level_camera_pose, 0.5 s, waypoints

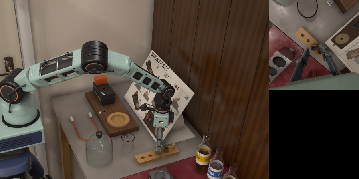R 148 1184 1333, 0 100 -1, 11 1 99, 45. Base. Camera 1261, 2 56 83, 100 -3 0
R537796583500600499511501599045 B500500500

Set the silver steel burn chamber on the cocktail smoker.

R536803583501600498510502599020
